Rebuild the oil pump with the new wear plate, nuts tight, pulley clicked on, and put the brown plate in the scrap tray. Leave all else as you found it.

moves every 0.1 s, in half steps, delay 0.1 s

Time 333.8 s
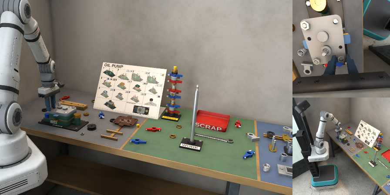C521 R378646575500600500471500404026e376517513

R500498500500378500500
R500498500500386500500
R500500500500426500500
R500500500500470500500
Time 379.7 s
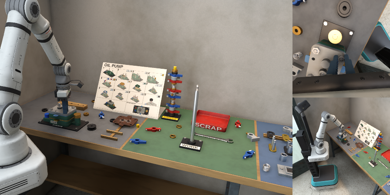C521 R400646567500600500498500400016e385515510

R500500500500616500500
R500500500500616500500
R500500500500616500500
R500500500500616500500
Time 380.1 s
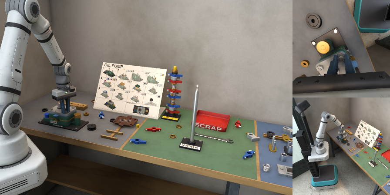C521 R400646567500600500425500434016e386515509

R500500500500616500500
R500500500500616500500
R500500500500616500500
R500500500500616500500
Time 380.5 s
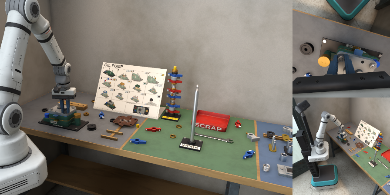C521 R399646567500600500401500510016e385515509

R500500500500616500500
R500500500500616500500
R500500500500616500500
R500500500500616500500
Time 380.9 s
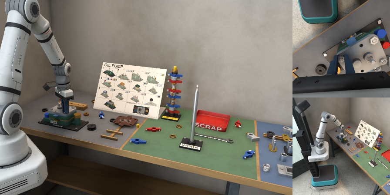C521 R399646567500600500440500580016e385515509

R500500500500616500500
R500500500500618500500
R500500500500618500500
R500500500500616500500
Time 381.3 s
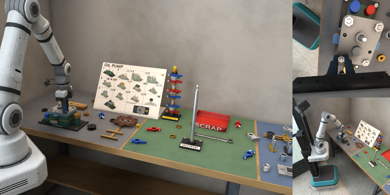C521 R399646567500600500519500598016e385515510

R500500500500616500500
R500500500500616500500
R500500500500616500500
R500500500500592500500
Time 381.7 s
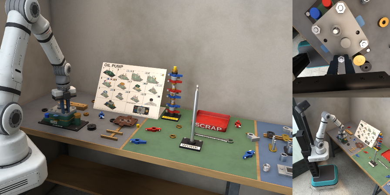C521 R399647567500600500585500553016e385515510

R500500500500550500500
hold
hold
R500500500500504500519
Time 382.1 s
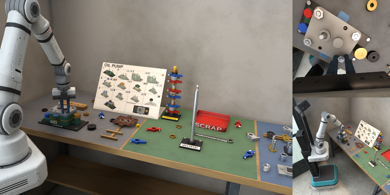C521 R399647567500600500597500525017e385515510

hold
hold
hold
hold
hold
